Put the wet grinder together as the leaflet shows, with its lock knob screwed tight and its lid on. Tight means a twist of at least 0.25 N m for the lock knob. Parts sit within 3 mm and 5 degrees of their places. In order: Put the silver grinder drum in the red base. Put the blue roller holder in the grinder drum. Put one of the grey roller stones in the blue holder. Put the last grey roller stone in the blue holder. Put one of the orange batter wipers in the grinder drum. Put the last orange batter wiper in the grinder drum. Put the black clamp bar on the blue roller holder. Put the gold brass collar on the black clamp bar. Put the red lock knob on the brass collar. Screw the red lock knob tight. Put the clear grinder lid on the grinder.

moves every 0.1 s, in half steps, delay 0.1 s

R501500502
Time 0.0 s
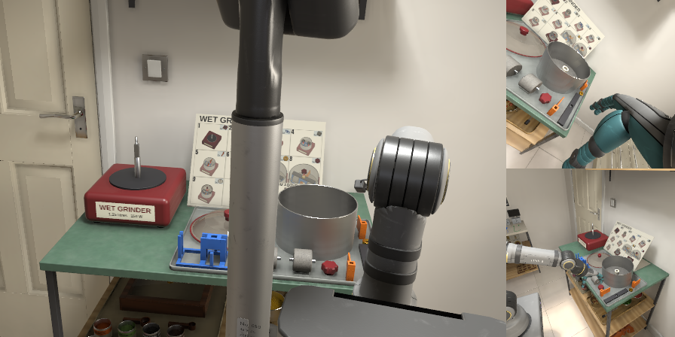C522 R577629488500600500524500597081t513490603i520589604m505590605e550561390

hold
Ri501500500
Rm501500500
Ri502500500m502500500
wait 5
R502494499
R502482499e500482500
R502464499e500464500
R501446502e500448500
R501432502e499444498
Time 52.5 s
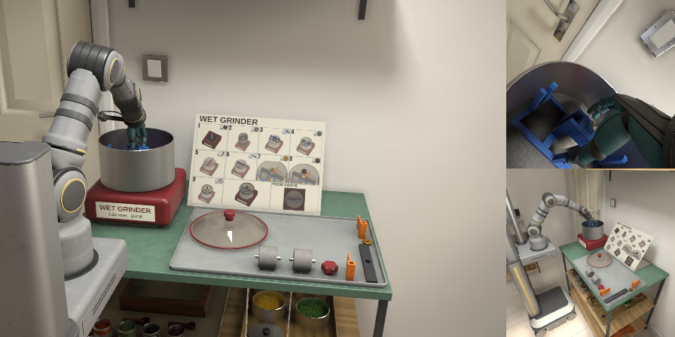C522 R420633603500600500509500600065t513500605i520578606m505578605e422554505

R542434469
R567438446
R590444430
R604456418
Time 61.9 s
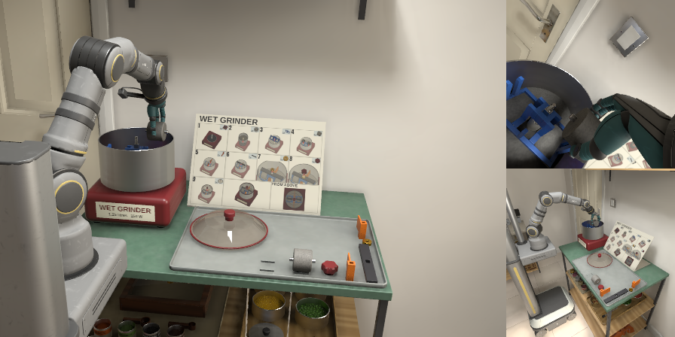C522 R435617600500600499508501600050t513507605i520570605m506570605e426550498

R495524503
hold
hold
R502500499
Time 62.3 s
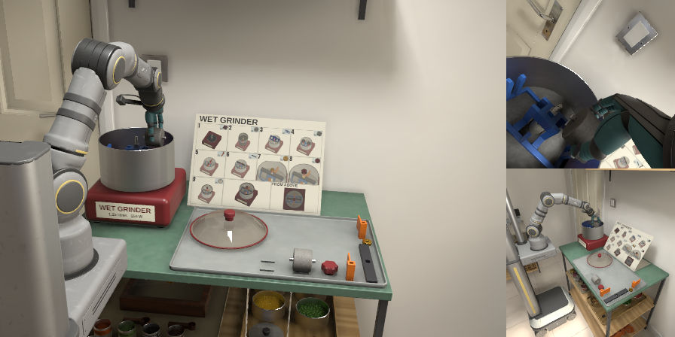C522 R434621601500600500508500600050t513507605i520570605m506570605e426552500

hold
hold
hold
hold
hold
R502496499
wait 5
R500502500
R500506500501502497500
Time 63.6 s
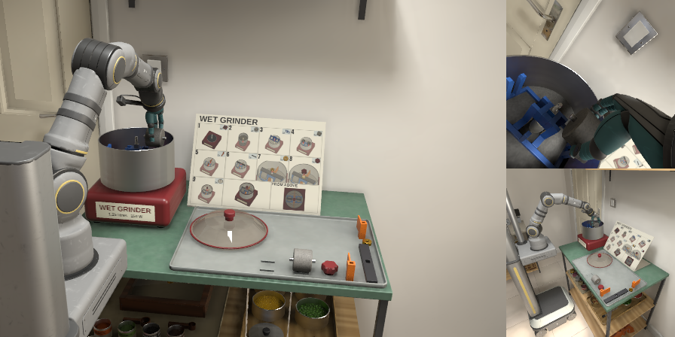C522 R434621601500600500508500600050t513507605i520570605m506570605e426552500

R500516500
R500526500
R502536499
R502544499
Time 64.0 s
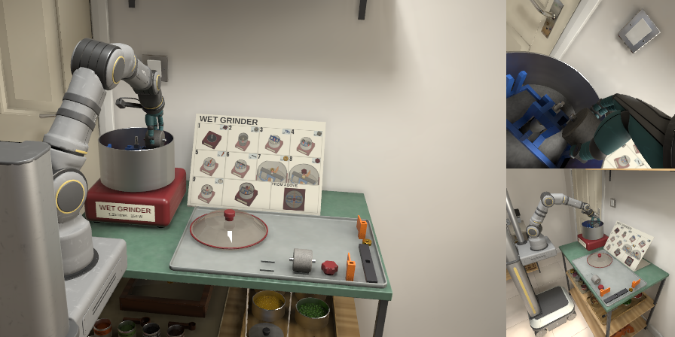C522 R434623601501600500509500600050t513507605i520570605m506570605e426552501

R500550500
R500552500
R501552502
R500550500
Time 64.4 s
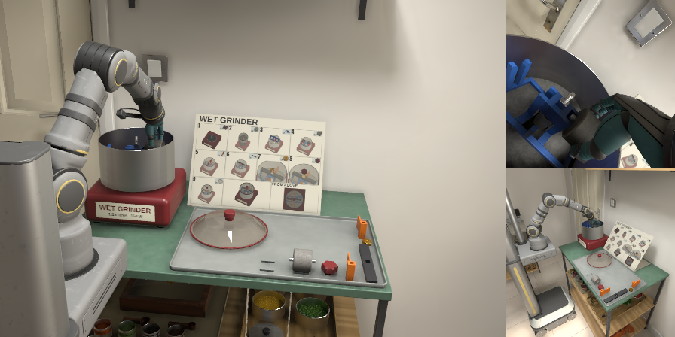C522 R434631601501600500509500600050t513507605i520570605m506570605e426554503

R500544500
R502536499
R502528499
R500520500
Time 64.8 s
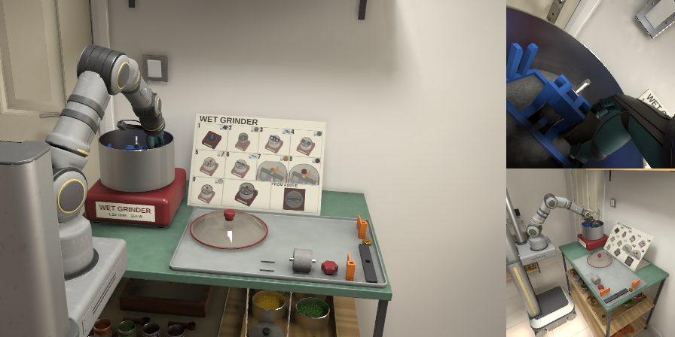C522 R434639601502600500509500600050t513507605i520570605m506570605e427556506

R500514500
R500510500
hold
hold
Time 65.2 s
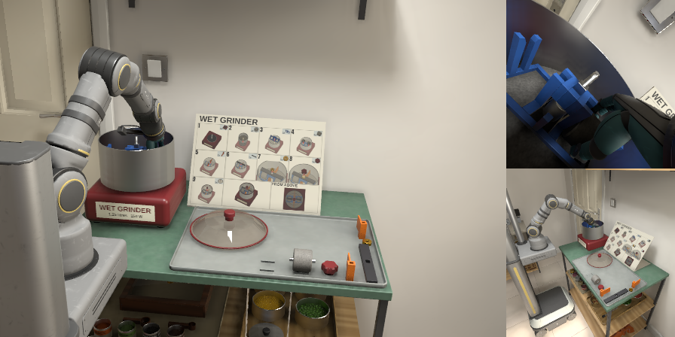C522 R434642601501600500509500600050t513507605i520570605m506570605e427557507

hold
R502500499t501517498i500492499m499490498
Rt500506500i500497500m500497500
R502498499t500499500i500501500m500501500
Rt500499500i500501500m500501500
Rt500499500i500502500m500502500
Rt500498500i500502500m500502500
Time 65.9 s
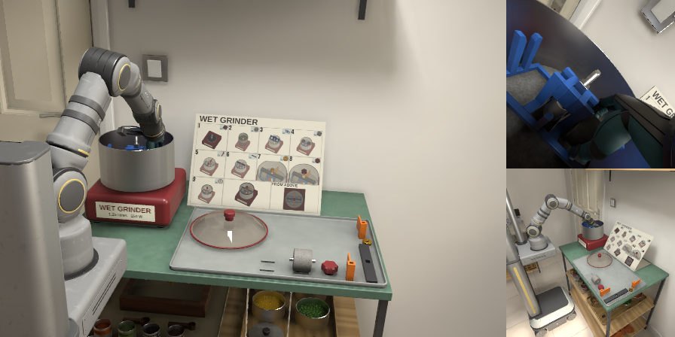C522 R434642601502600500509500600054t513505605i520572605m506572606e427557507

Rt500495500i500506500m500507500
Rt500495500
Rt500497500
hold
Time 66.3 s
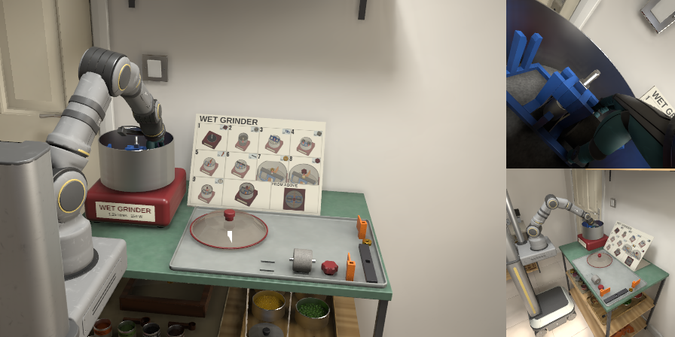C522 R434642601501600500509500600065t513500605i520577605m506578606e427557507

R500500500
Rt500501500
hold
R500498500
hold
R500492500
R500484500
R500466500
R502446499
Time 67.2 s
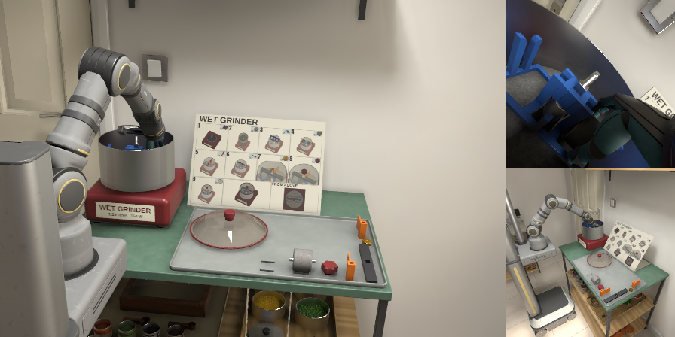C522 R434641601502600500509500600065t513501605i520578605m506579606e427556507

R508420497
R515400490
R536392475
R558400457
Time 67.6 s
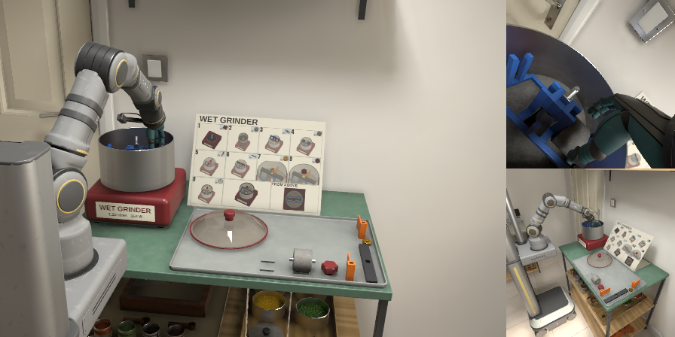C522 R435631601502600500509500600065t513501605i520578605m506579606e426553503

R583428437
R603462424
R613498417e535488442
R616522415e540496448
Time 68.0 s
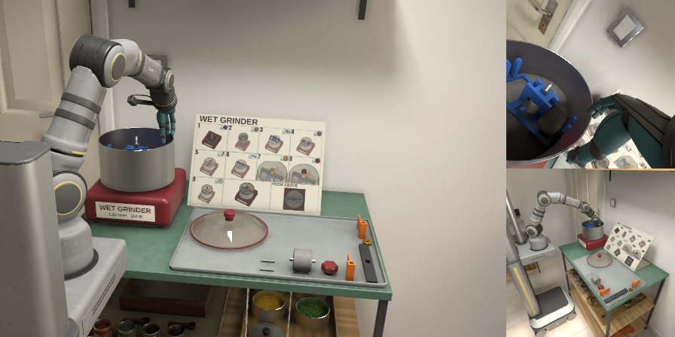C522 R446618593502600500509499600065t513501605i520578605m506579606e428549493

R616540415
R614548416
R613554417
R613554417
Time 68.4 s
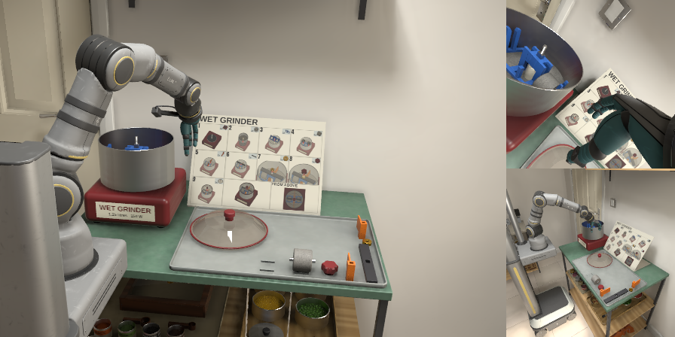C522 R464623579501600500509500600065t513501605i520578605m506579606e435548485

R612556415498500501500
R613556417
R613554417
R613556417
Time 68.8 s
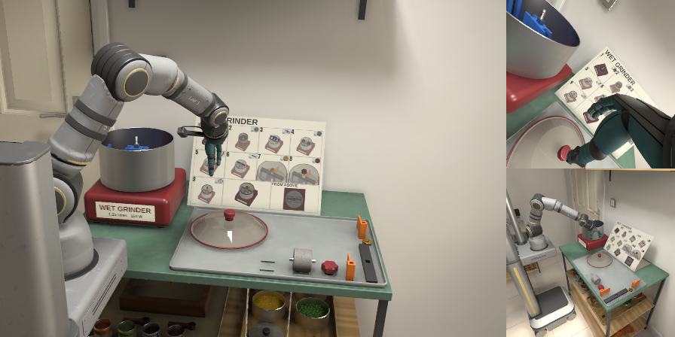C522 R481631566501600500509500600065t513501605i520578605m506579606e443552480

R613556417500500500500
R612556415
R612554415
R612554415500500500500
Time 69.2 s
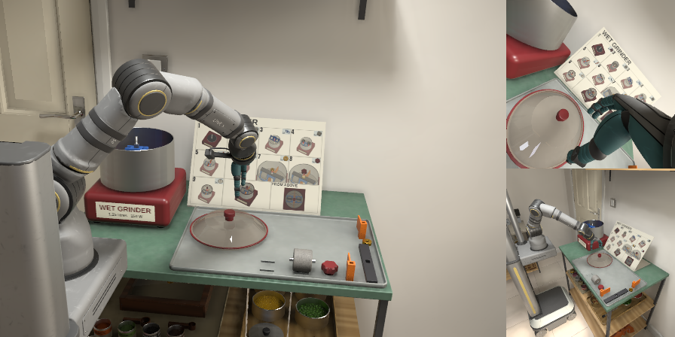C522 R499640552501600500509500600065t513501605i520578605m506579606e453558474

R613556417
R613556417
R609556419
R603554421500500500500
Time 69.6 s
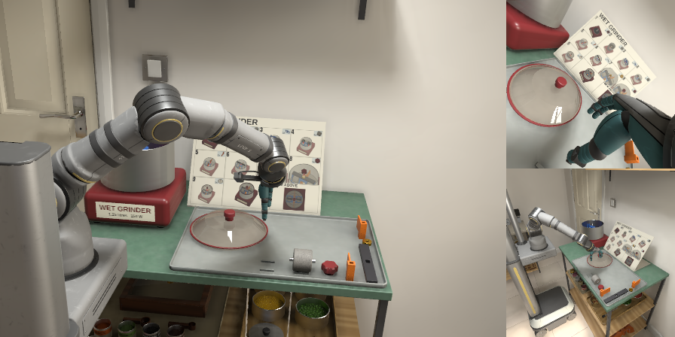C522 R517649539500600500508500600065t513501605i520578605m506579606e463569469

R594548428
R582540439
R563532451
R547524465
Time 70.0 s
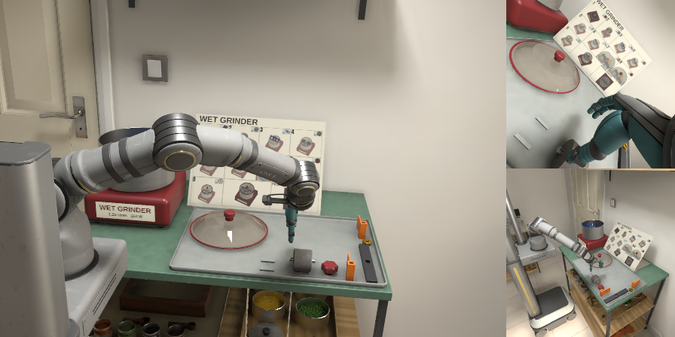C522 R533657527500600500508500600065t513501605i520578605m506579606e470581467

R530514479
R515508490
hold
hold
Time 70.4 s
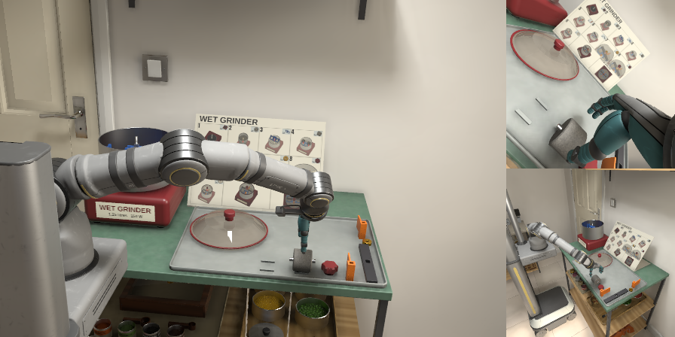C522 R539660522500600500508500600065t513501605i520578605m506579606e472587467

hold
hold
hold
R498498504
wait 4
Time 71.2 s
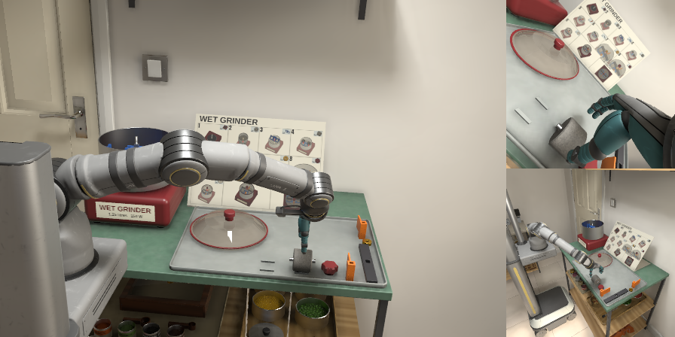C522 R539660523500600500508500600065t513501605i520578605m506579606e472587467

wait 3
R500512500
R500524500
R500540500
R499550503
R499552503
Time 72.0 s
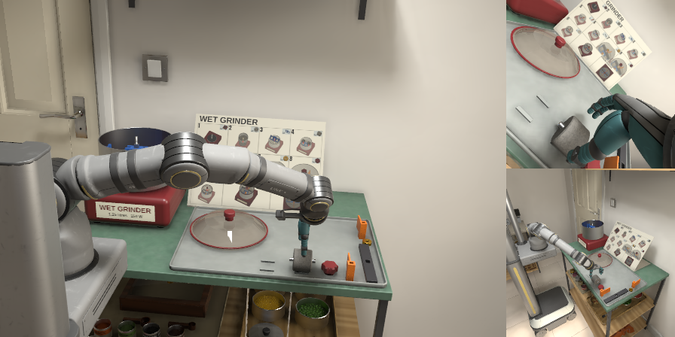C522 R539663522500600500508500600065t513501605i520578605m506579606e472589467

R499548503
R498536501
R498526501
hold
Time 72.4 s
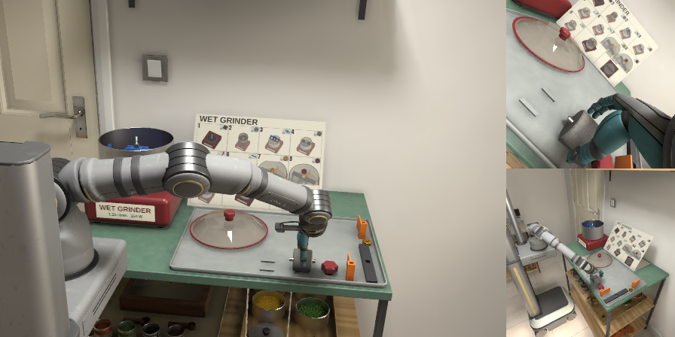C522 R539671523500600500508500600065t513501605i520578605m506579606e473594468

hold
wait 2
Rt500502500i500497500m500498500
Rt500504500i500495500m500495500
Ri500495500
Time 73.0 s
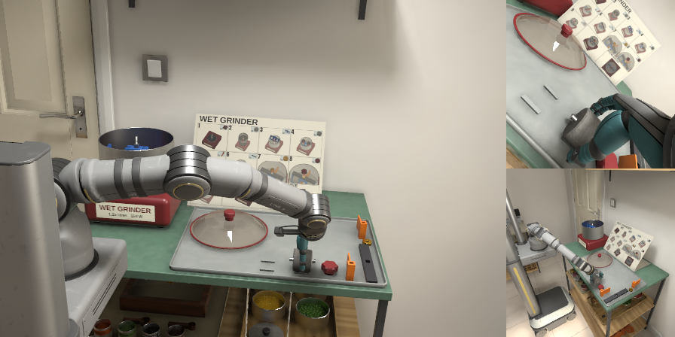C522 R539673523500600500508500600064t513501605i520577605m506578606e474595468

Rt500504500i500495500m500495500
Rt500504500i500495500m500495500
Rt500504500i500495500m500495500
Rt500499500i499500500m500495500
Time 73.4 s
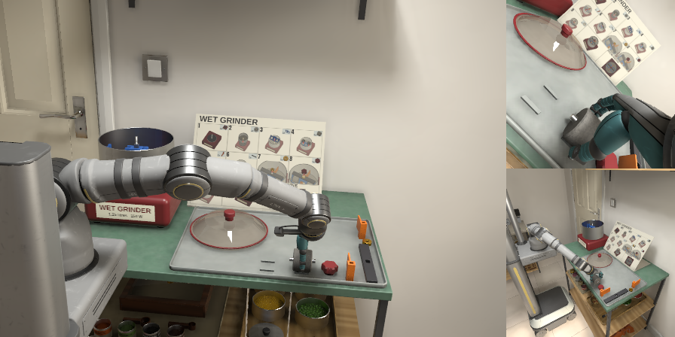C522 R539673523500600500508500600053t513505605i520571605m506571606e474595468

R500500500t500504500i500498500m500498499
Rt500514500i499493500m500494499
Rt501523498i499489500m500491498
Rt501523497i499489499m499490498
Ri499488499m499489498
hold
Rm500488498
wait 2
R498484501
R497470502
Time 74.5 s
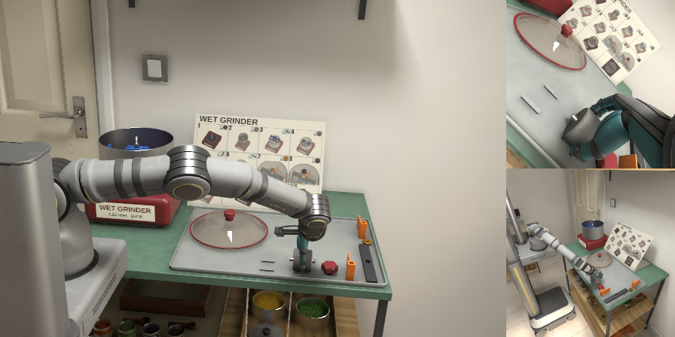C522 R539673523500600500508500600050t513507605i520570606m506570605e474595468

R485452510
R469440519
R443434534
R421434547
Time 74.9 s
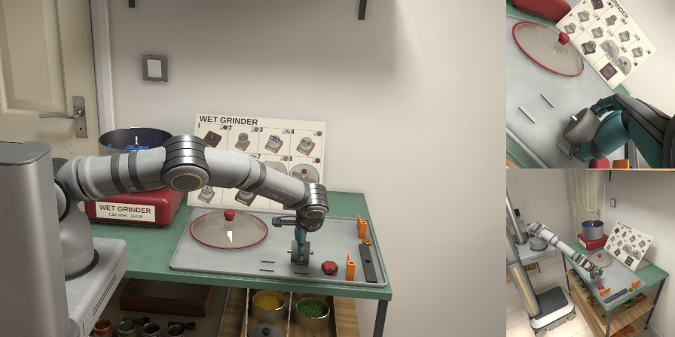C522 R536666524500600500508500600050t513507605i520570606m506570606e473590467

R402434558
R392436565
R387434569
R384436568
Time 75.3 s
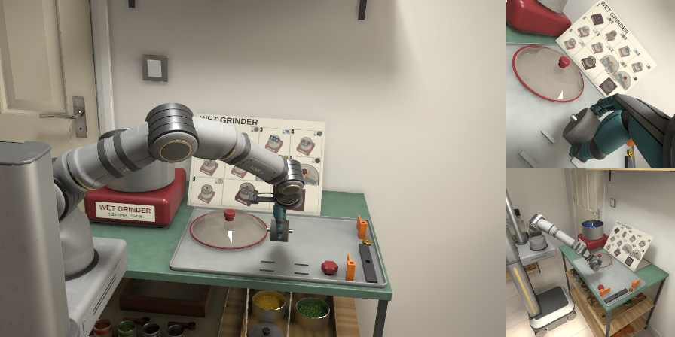C522 R522656533501600500509500600050t513507605i520570606m506570606e467575466

R384434568
R384436568
R384434568
R384434568
